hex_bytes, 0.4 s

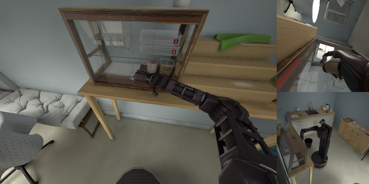R -5 347 495, -17 40 90, -97 -23 -8, 0, tips 27 65 79, 24 92 102, 4 34 54, -8 31 49, -18 31 46. Base. Head 0 45. Camera 1450, 0 70 71, 100 0 0

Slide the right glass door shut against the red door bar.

7B75CC741800800800FFF800800800800800800800800800800800800800800800800800800800800
